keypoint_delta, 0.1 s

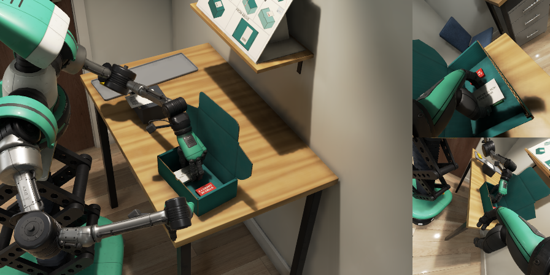R -67 1114 880, 0 100 1, -6 -1 100, 26, tips 14 27 125, 24 67 125, 6 67 126, -10 41 66, -21 39 59. L -32 1224 1211, 0 100 0, -58 0 82, 51, tips 15 -12 124, 25 -78 126, 6 -78 125, -10 -43 56, -22 -41 51. Base. Camera 1255, 1 66 75, 100 -2 0

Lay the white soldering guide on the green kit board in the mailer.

R500500500500500496500500505t500500500i500500500m500500500r500500500l500500500 L500500500504501495497501505t500498500i500500500m500500500r500500500l501501501 B500500500
